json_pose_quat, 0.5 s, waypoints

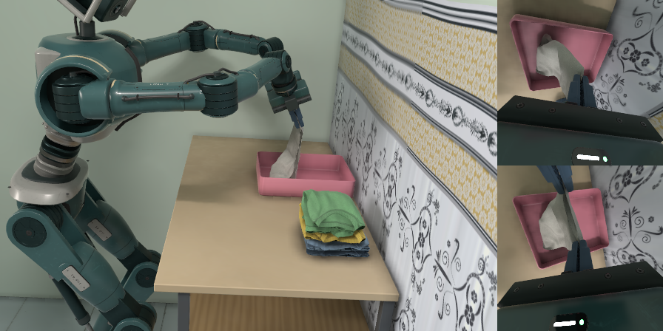R 600 71 209, 41 29 -87, 91 -5 41, 2. L 603 174 208, 40 -21 -89, 91 -5 42, 3. Base. Camera 341 -1385 646, 8 93 -37, 100 -6 6
{"right": {"position": [0.600, 0.071, 0.209], "rotation": [0.046, 0.678, 0.688, 0.254], "gripper": 0.002}, "left": {"position": [0.603, 0.174, 0.208], "rotation": [0.218, 0.720, 0.654, 0.082], "gripper": 0.003}, "base": [0.000, 0.000, 0.000]}

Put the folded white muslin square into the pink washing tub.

{"right": {"position": [0.677, 0.067, 0.128], "rotation": [0.085, 0.656, 0.686, 0.303], "gripper": 0.000}, "left": {"position": [0.680, 0.170, 0.127], "rotation": [0.253, 0.710, 0.643, 0.136], "gripper": 0.005}}
